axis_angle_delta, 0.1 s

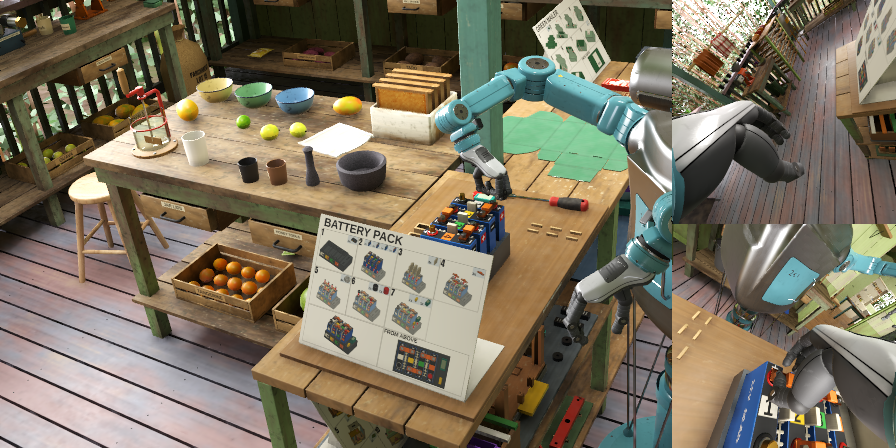R 416 -274 1043, 0 0 -100, -52 85 0, 7, tips 17 31 106, 18 63 108, 6 43 74. L 449 431 1196, 0 0 -100, -100 -1 0, 43, tips 15 -18 125, 21 -76 126, 5 -76 126. Base. Camera 882 1382 2036, -4 -86 -51, -98 12 -12

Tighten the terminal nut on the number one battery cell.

right position: 0.0 0.0 0.0; gripper: 0.7; thumb: 0.0 0.0 0.0; index: 0.0 0.0 0.0; middle: 0.0 0.0 0.0
left position: 0.0 0.0 0.0; gripper: 4.3; thumb: 0.0 0.0 0.0; index: 0.0 0.0 0.0
base: 0.0 0.0 0.0
